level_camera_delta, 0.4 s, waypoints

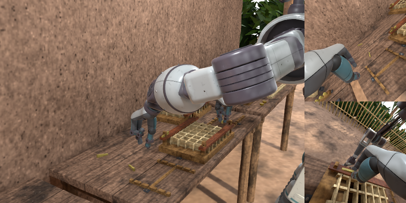R 387 624 1677, 2 100 -2, 72 -3 -69, 0, tips 21 44 153, 25 66 155, 8 56 79. L -32 529 1176, 0 100 0, 69 0 -72, 11, tips 21 -36 153, 23 -80 155, 9 -54 93. Base. Camera 754, 0 30 95, 100 0 0

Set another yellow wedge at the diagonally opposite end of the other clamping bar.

R515507495500502499500t503514495i502486495m500500501 L500500500500499500501t500500499i500500500m500500500 B500500500
